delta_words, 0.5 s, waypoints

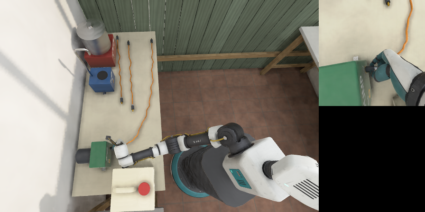R -304 1138 120, -65 71 -27, 34 59 74, 1, tips 7 40 121, 16 66 126, 6 45 63, -10 43 56, -22 42 51. Base. Camera 2021, 2 93 36, 100 -2 0

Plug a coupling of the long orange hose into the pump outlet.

R right 1 up 2 near 1 tipaway 0 open 14t502486501i499509499m500499503r500499502l501499500 B500500500
